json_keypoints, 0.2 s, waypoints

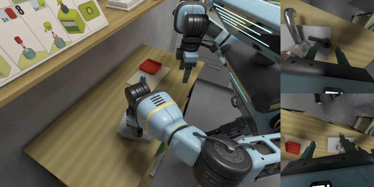R 382 -68 253, 0 0 -100, 1 100 0, 80. L 572 103 91, 0 0 -100, 40 91 0, 57. Base. Camera 559 495 698, 1 -70 -71, -100 -2 0
{"right": {"points": [381.7, -67.5, 372.8, 381.3, -117.5, 252.7, 382.3, -17.5, 252.8]}, "left": {"points": [572.3, 103.4, 211.1, 587.6, 138.5, 91.1, 556.6, 68.5, 91.1]}, "base": [0.0, 0.0, 0.000]}

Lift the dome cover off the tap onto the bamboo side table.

{"right": {"points": [381.6, -67.4, 373.2, 381.3, -117.4, 253.2, 382.3, -17.4, 253.2]}, "left": {"points": [572.6, 103.1, 211.7, 587.6, 138.4, 91.7, 556.7, 68.3, 91.7]}, "base": [0.0, -0.1, 0.000]}
